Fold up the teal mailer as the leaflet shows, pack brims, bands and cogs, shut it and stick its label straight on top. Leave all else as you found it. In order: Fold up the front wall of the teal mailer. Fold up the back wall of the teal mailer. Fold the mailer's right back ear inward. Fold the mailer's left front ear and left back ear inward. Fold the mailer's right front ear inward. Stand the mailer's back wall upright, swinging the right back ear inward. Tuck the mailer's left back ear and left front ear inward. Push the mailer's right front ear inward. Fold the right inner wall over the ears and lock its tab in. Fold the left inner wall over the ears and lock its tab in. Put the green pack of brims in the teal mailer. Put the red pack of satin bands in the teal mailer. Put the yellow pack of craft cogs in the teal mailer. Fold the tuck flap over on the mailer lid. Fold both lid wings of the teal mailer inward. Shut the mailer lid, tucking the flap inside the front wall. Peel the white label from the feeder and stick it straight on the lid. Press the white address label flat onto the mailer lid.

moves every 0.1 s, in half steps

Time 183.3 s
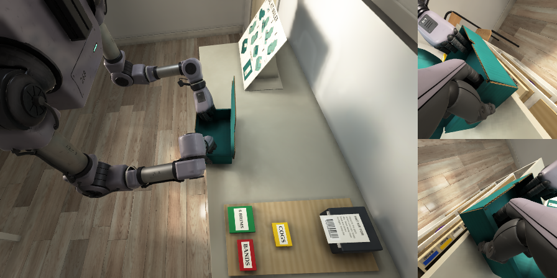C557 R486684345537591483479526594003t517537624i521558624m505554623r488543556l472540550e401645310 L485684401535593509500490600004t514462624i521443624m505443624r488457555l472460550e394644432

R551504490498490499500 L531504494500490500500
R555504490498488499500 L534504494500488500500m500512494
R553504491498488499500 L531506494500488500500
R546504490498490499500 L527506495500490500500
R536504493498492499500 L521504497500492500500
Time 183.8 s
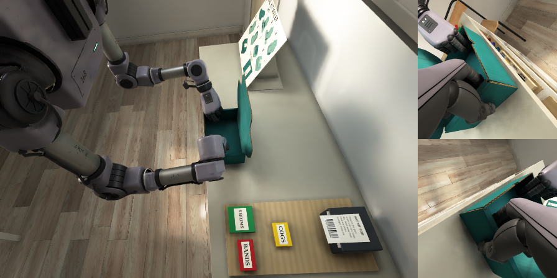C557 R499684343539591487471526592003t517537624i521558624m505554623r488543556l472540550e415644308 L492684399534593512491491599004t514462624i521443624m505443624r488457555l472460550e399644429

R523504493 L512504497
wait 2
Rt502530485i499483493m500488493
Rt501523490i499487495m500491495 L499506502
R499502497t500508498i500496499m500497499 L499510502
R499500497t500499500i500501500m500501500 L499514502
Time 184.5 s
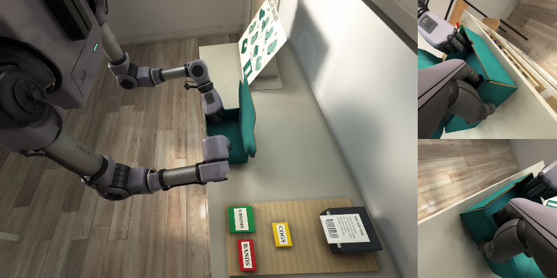C557 R501684343539591487470526592004t517537624i521558624m505554623r488543556l472540550e418644308 L493684399534593512490491599004t514462624i521443624m505443624r488457555l472460550e400644428

R501498498 L499518502
R501498498m500501500 L499520502501500503500
R501494498t500499500i500500499m500501500 L499520502m500511496
R501486498t500497500i500502500m500503500
R500452500t499492500i501507500m500508500r500499503l500499503
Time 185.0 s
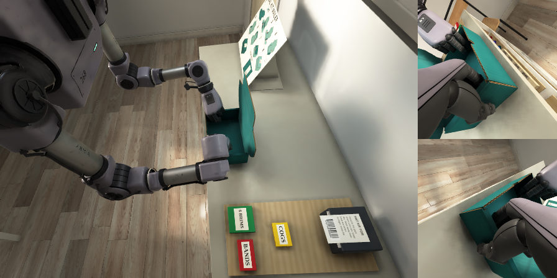C557 R501683343539591487470526592009t517535624i522562625m505557624r488543556l472540550e418644308 L494684399534593512490491599004t514462624i521443624m505444624r488456555l472460550e401644427

R502420496502500501500t499489500i501512500m500512501r500499505l500499504
R509428462507508503500t499488500i501514500m500513501r500499505l500499505 L498520504
R517458424512516503500t499489500i501512500m500513501r500499506l500499505
R521480397516520503500t499489501i501510501m500512501r500499505l500499504
R523488387516520503500t499489500i500502500m500505499r500499504l500499503
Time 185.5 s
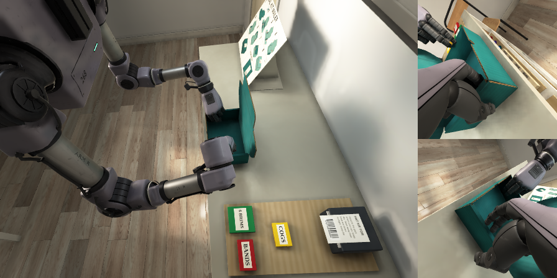C557 R503669332537593492477517596057t515518624i525595624m505586626r489541564l473538557e423641291 L494684398534593512490491599004t514462623i521443624m505443624r488456555l472460550e401645427

R524498377514522504500t500488500i500496501m500503499
R524504381514522504500t500488500i499491502m500509500l500500501
R522512394516522503500t500488500i501506500m500510500l500500501
R523518392516522503500t500489500i501509500m500510500
R522522394516520503500t500489500m500510500
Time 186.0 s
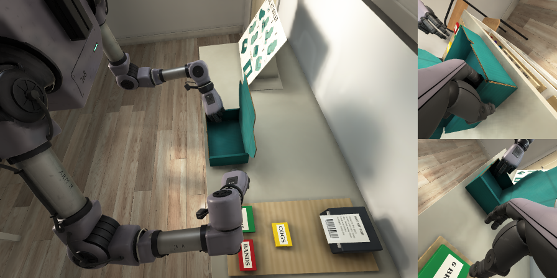C557 R510670303532595498496503600081t515500625i525597625m505594626r489540566l473538560e422630264 L494684398534593512490491599004t514462623i521443624m505443624r488456555l472460550e401644427

R521520402515520500500i501506500m500507500
R511512439509514500500i500503500m500504500
R502506477t500499500i500501500
R499502502500500500500i500498500
R499502502i500499500
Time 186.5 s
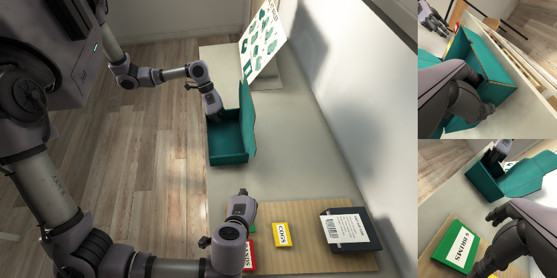C557 R513673289531595503506495600095t515492624i526602625m505601626r489540566l473538560e422625257 L494684398534593512490491599004t514462623i521443624m505443624r488456555l472460550e401644427

hold
hold
Rm500494500
Rt500498500i500501500m500471493
Rt500497499i500502500m500449472
Rt500497499i500503499m500454456
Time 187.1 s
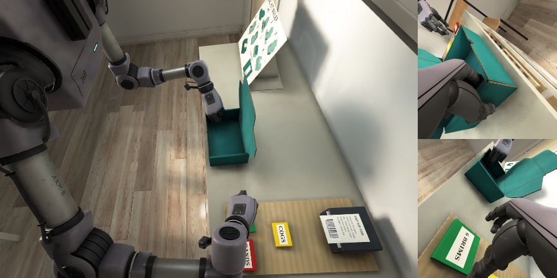C557 R513673289531595503506495600081t515490624i526603625m505569616r489540566l473538560e422625257 L494684398534593512490491599004t514462623i521443624m505443624r488456555l472460550e401644427

Rm500475463
Rm500493480
Rm500498493
Rm500499494
hold
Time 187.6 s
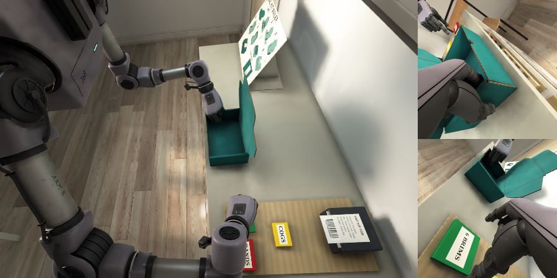C557 R513673289531595503506495600069t515488623i526601626m505544577r489540566l473538560e422625257 L494684398534593512490491599004t514462623i521443624m505443624r488456555l472460550e401644427

hold
hold
hold
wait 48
R498538499t500504501i500499500
R496572498t500507502i500498501
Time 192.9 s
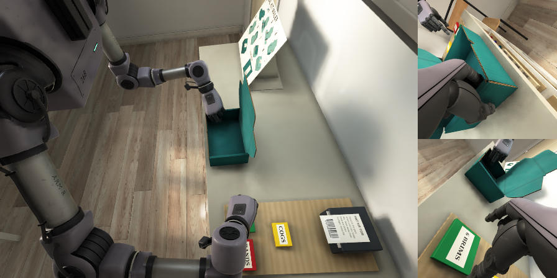C557 R513675289531595502506496600067t515489623i525600626m505543574r489540566l473538560e422626258 L494684398534593512490491599004t514462623i521443624m505443624r488456555l472460550e401644427

R496576500t501511503i500495502m500500498r500500498l500500498
R498550499t500501500i500502499m500500501r500500501l500499500
R500526500t500502501i500501500m500500501r500500501l500500499
Rt500505501i500498501m500500498r500500499l500500499
R497502501t500509502i500495501r500500497l500500497
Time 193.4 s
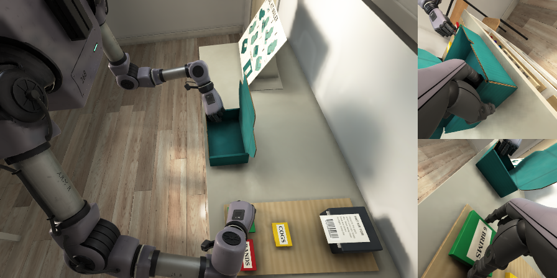C557 R513686289531595503506495600059t515497626i525597627m505543574r489540566l473537558e423629263 L494684398534593512490491599004t514462623i521443624m505443624r488456555l472460550e401644427

Rt500513502i499490502m500500497r500500497
Rt500513501i499490501m500500497r500500497l500500498
Rt501513501i499490501m500500497r500500497l500500498
Rt502511501m500500497r500500497l500500498
Rm500500497r500500497l500500498
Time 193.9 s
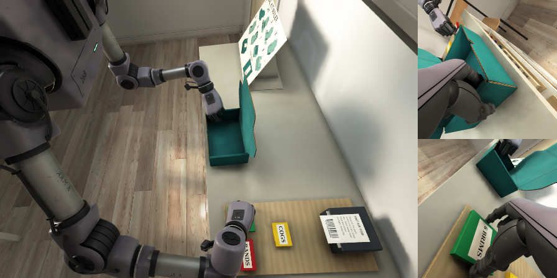C557 R513686289531595503506495600054t514500626i525595627m505543568r489540560l473537555e422629263 L494684398534593512490491599004t514462623i521443624m505443624r488456555l472460550e401644427

R499488502t502510501m500500497r500501497l500501498 L496520505
R498466504
R497440516i499491501m500500497r500501498l500501498
R495418540r500501498
R491422567m500501498r500501499l500501499
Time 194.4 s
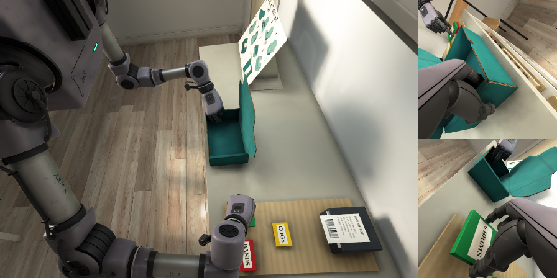C557 R512675292531595502506496600054t515500626i525595627m505544564r488542556l473538552e421627260 L494684398534593512490491599004t514462623i521443624m505443624r488456555l472460550e401644427

R484444587r500502499l500501499
R478468605502498501500
R477484608
R479492613502498501500
R481496614
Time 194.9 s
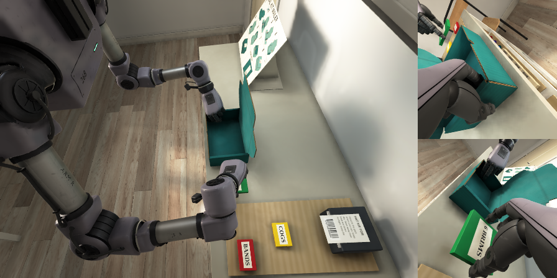C557 R507667318531595503505496600054t515500626i525595627m505544563r488543555l472539551e420635272 L494684398534593512490491599004t514462623i521443624m505443624r488456555l472460550e401645427

R484496616500496500500
R489496616
R493494616
R494494618502498501500
R495510606
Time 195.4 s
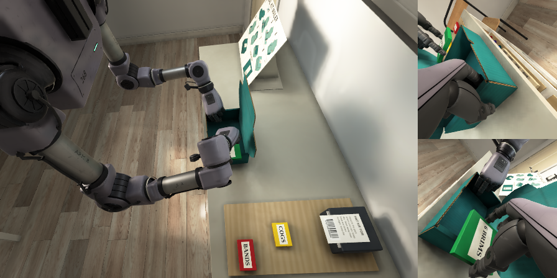C557 R505665348531595503503496600054t515500626i525595627m505544563r488543555l472539551e420643302 L494684398534593512490491599004t514462623i521443624m505443624r488456555l472460550e401645427

R494538590
R494570566
R496594538
R496594518
R496564505
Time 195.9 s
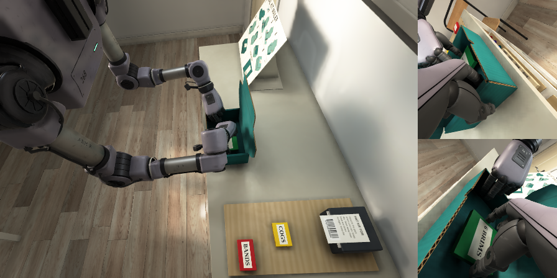C557 R504682363530595503502496600054t515500626i525595627m505544563r488543555l472539551e416644318 L494684398534593512490491599004t514462623i521443624m505443624r488456555l472460550e401645427

R498536499
hold
R498504499
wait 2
Rt501504501i500495501
Rt501500500i500499500
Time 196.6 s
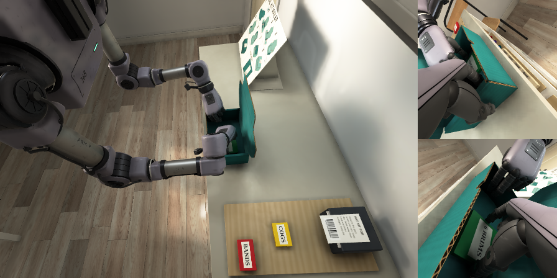C557 R504687363531595504503495600055t515500626i525595627m505544563r488543555l472539551e415644318 L494684398534593512490491599004t514462623i521443624m505443624r488456555l472460550e401645427

Rt500499500i500501500
hold
Ri500501500
Rt500499500
Rt500496499i500503499
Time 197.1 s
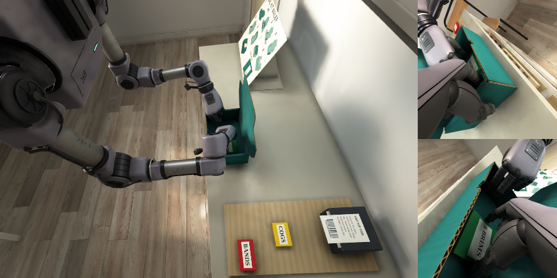C557 R504687363531595504503495600058t515498626i525598627m505544563r488543555l472539551e415644318 L494684398534593512490491599004t514462623i521443624m505443624r488456555l472460550e401644427

Rt500496499
Rm500500501
Rt500496499i500503499m500499505r500498504l500499504
Rt500495499i500504499m500498507r500497506l500498506
Rt500495499m500499507r500498507l500499506
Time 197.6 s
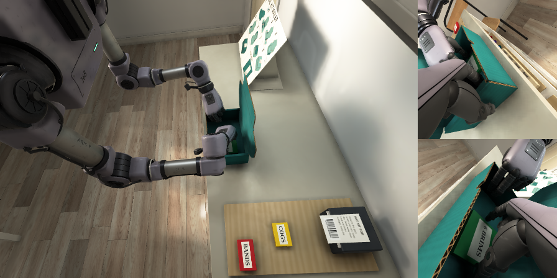C557 R504687363531595504503495600067t514491624i526603625m505543569r489541560l473538555e415644317 L494684398534593512490491599004t514462623i521443624m505443624r488456555l472460550e401645427

Rm500500506r500499506l500499504
Rt501498500i500501500m500501504l500500503
Rr500500503
hold
Rr500500501
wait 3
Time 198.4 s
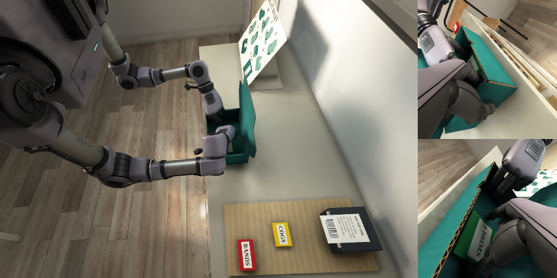C557 R504687363531595504503495600071t515488623i526605625m505544574r489540566l473538559e415644317 L494684398534593512490491599004t514462623i521443624m505443624r488456555l472460550e401645427

hold
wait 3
R498486499
R498462499
R497434497
R496412494
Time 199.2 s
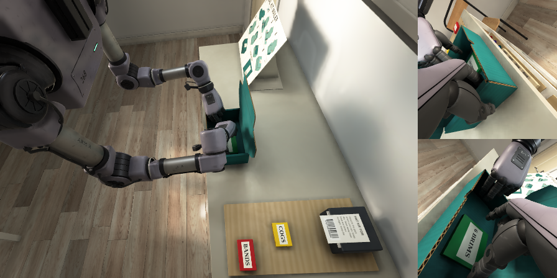C557 R504677362531595504503495600071t515488623i526605625m505544574r489540566l473538559e416644318 L494684398534593512490491599004t514462623i521443624m505443624r488456555l472460550e401645427

R498416471
R502448439
R506478410
R510496397
R512500393
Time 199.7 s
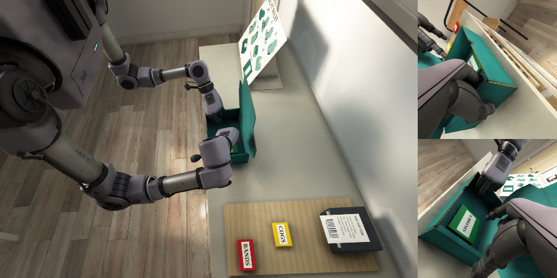C557 R505667344531595504503495600071t515488623i526605625m505544574r489540566l473538559e420643300 L494684398534593512490491599004t514462624i521443624m505443624r488456555l472460550e401645427

R510502392500502500500
R509502390
R509502390
R511502395500502500500
R512504393
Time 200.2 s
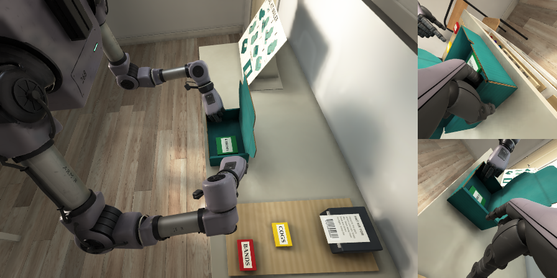C557 R508667316531595504504495600071t515488623i526605625m505544574r489540566l473538559e421635273 L494684398534593512490491599004t514462623i521443624m505443624r488456555l472460550e401644427

R510508392
R509512394
R511512395498502499500
R512512393
R511512395
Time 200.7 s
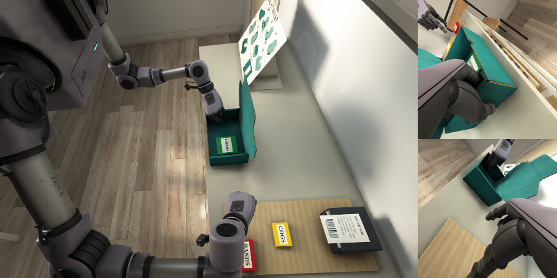C557 R512670288531595503505495600071t515488623i526605625m505544574r489540566l473538559e421624256 L494684398534593512490491599004t514462623i521443624m505443624r488456555l472460550e401644427

R511514395500502500500
R511512395
R511512395
R508510416497502501500
R503506460
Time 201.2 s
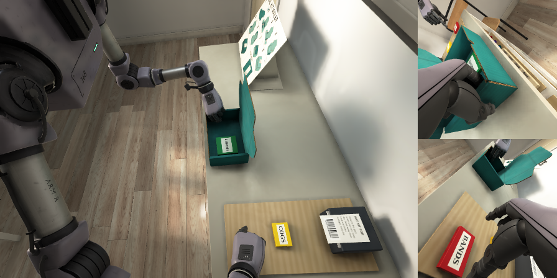C557 R515672263531595503506495600071t515488623i526605625m505544574r489540566l473538559e425617249 L494684398534593512490491599004t514462623i521443624m505443624r488456555l472460550e401644427

hold
hold
hold
hold
hold
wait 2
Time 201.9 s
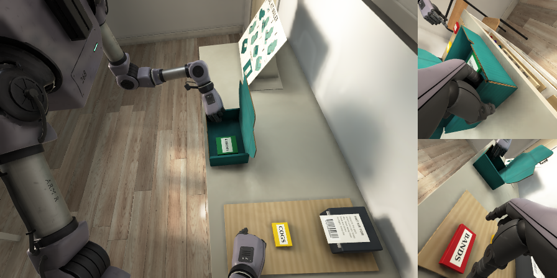C557 R515673263531595502506496600071t515488623i526605625m505544574r489540566l473538559e426617249 L494684398534593512490491599004t514462623i521443624m505443624r488456555l472460550e401645427

R498538499t500503501i500497501
R497572497t500507502i500496501r500500499
R496576500t500502501i500499500r500499500
R498552499i500500499
R500526500i500501500
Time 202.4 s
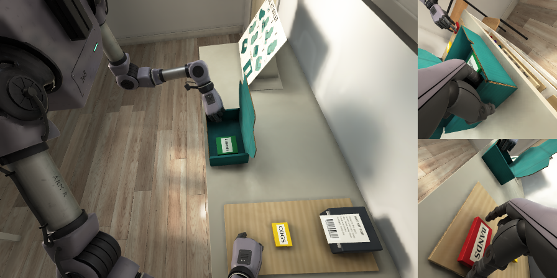C557 R515685262531595503506495600066t515492624i526602625m505544574r489540566l473538559e428621254 L494684398534593513490491599004t514462623i521443624m505443624r488456555l472460550e401645427

R499510502500500500500
hold
hold
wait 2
Rt500504500i500498500
Rt500508500i500494500
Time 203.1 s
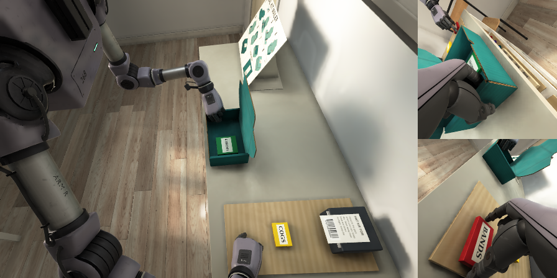C557 R515686263531595503506495600063t515494624i525600626m505544574r489540566l473538559e429622255 L494684398534593512490491599004t514462623i521443624m505443624r488456555l472460550e401645427

Rt499505500i499492500
Rt500505500i500496500
Rt500505500i500496500
Rt500505501r500501500
Rt500509501i499491501m500500498r500501498l500500498
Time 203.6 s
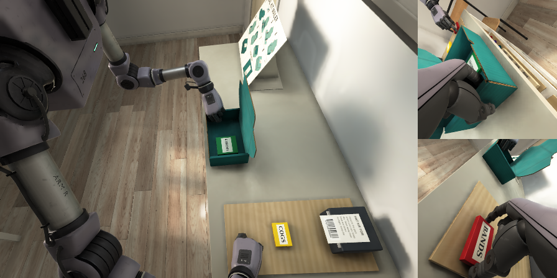C557 R515686263531595503506495600055t515499624i525595625m505544574r489540566l473538559e429622255 L494684398534593512490491599004t514462623i521443624m505443624r488456555l472460550e401645427

Rt500514501i499486501m500500497r500500497
R497488501m500500497r500500497l500500497
R497466503t502514501i499486501m500500497r500500497
R498442519m500500497r500500497l500500498
R499426546m500500497r500500497l500500498
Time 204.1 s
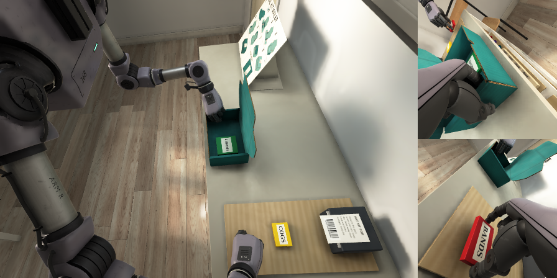C557 R515678265531595502506496600054t514500624i525593626m505544569r489540561l473538555e427620252 L494684398534593512490491599004t514462623i521443624m505443624r488456555l472460550e401644427

R496428571
R495442588502498501500m500500497r500501497l500501498
R495462601
R496482610m500500497r500501498l500501498
R496494615500498500500
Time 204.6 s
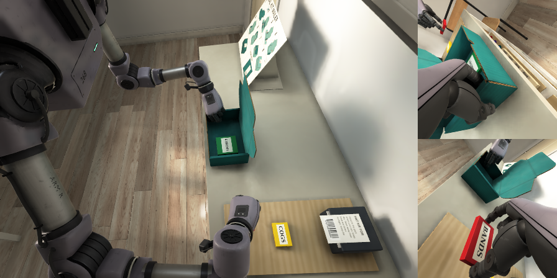C557 R514667290531595502505496600054t515500624i525593626m505544565r488541557l473539553e423623254 L494684398534593513490490599004t514462623i521443624m505443624r488456555l472460550e401645427

R494498618m500501498r500501498l500501498
R495496617
R495496617503498499500
R495496617
R495498617502498501500
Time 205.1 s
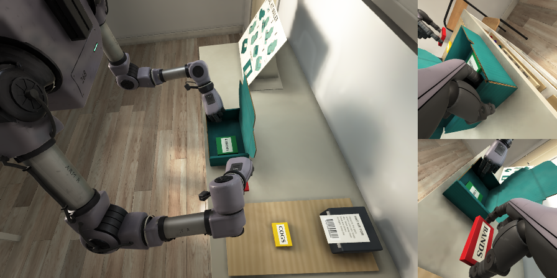C557 R512666320531595503504496600054t515500624i525593626m505545563r488542556l472540551e425634273 L494684398534593513490490599004t514462623i521443624m505443624r488456555l472460550e401645427

R495498617
R495498617502498501500
R496496615
R497496617500498500500
R496506610
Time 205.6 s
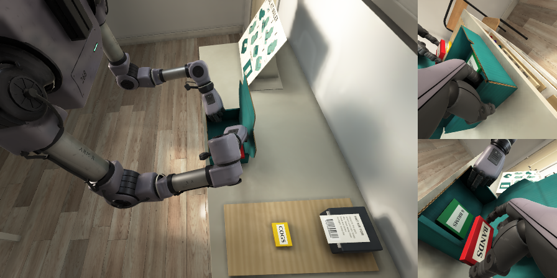C557 R512665350531595503503496600054t515500624i525593626m505545563r488542556l472540551e427642301 L494684398534593513490490599004t514462623i521443624m505443624r488456555l472460550e401645427

R494526603500498500500
R494554576
R495586548
R496588518
R496568505
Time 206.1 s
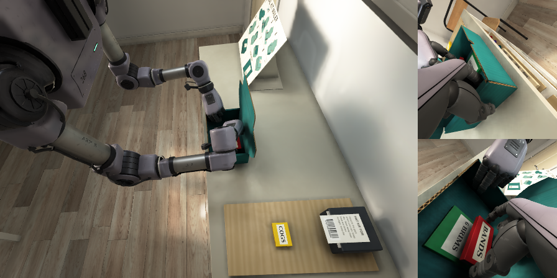C557 R511682364531595503502496600054t515500624i525593626m505545563r488542556l472540551e423643318 L494684398534593513490490599004t514462623i521443624m505443624r488456555l472460550e401645427

R497534501
R498514499
hold
hold
hold
